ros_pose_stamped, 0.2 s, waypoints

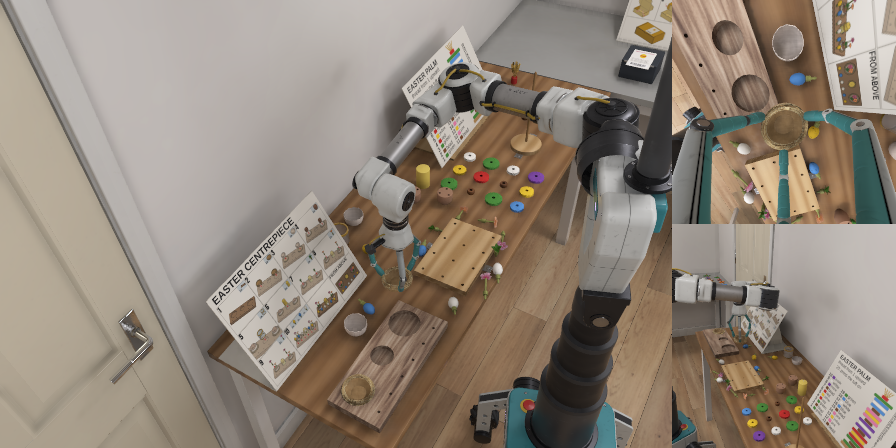R 468 -86 117, 2 -3 -100, 38 -93 4, 68, tips 0 -39 199, 36 20 199, -36 20 200. Base. Camera 242 959 1388, 24 -67 -70, -97 -24 -10
pose: {position: {x: 0.4677, y: -0.0862, z: 0.1174}, orientation: {x: 0.981, y: 0.192, z: 0.007, w: 0.017}}
gripper: {position: 0.0678}
thumb: {thumb_x: 0.0000, thumb_y: -0.0391, thumb_z: 0.1989}
index: {index_x: 0.0355, index_y: 0.0201, index_z: 0.1993}
middle: {middle_x: -0.0357, middle_y: 0.0201, middle_z: 0.1995}
base: {forward: 0.0000, left: 0.0000, turn_left: 0.000}

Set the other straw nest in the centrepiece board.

pose: {position: {x: 0.4452, y: -0.0264, z: 0.0944}, orientation: {x: 0.986, y: 0.166, z: 0.006, w: 0.017}}
gripper: {position: 0.0530}
thumb: {thumb_x: 0.0000, thumb_y: -0.0356, thumb_z: 0.1985}
index: {index_x: 0.0300, index_y: 0.0181, index_z: 0.1988}
middle: {middle_x: -0.0308, middle_y: 0.0171, middle_z: 0.1988}
